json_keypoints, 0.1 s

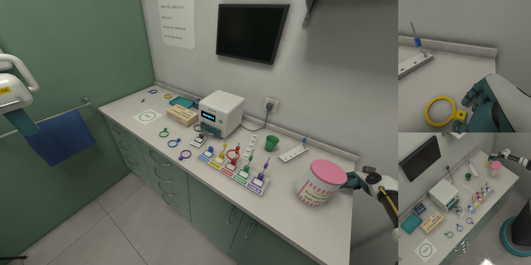R 477 -651 27, 39 38 -84, 70 -71 0, 17, tips 15 25 124, 15 69 125, 7 44 74, -10 40 66, -22 39 59. Base. Camera 76 -9 669, 77 -2 -64, -3 -100 0
{"arm": {"points": [430.3, -697.3, 127.9, 464.0, -638.0, 27.5, 489.8, -664.3, 27.4], "thumb": [15.3, 24.5, 124.1], "index": [15.4, 69.1, 125.2], "middle": [6.7, 43.6, 73.9], "ring": [-10.2, 39.9, 66.2], "little": [-21.7, 39.1, 59.2]}, "base": [0.0, 0.0, 0.000]}

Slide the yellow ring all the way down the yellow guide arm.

{"arm": {"points": [430.5, -697.3, 116.3, 464.3, -638.1, 15.8, 490.2, -664.5, 15.8], "thumb": [15.2, 24.6, 124.1], "index": [15.3, 68.9, 125.2], "middle": [6.6, 43.7, 73.4], "ring": [-10.3, 40.1, 65.5], "little": [-21.5, 39.2, 59.2]}}
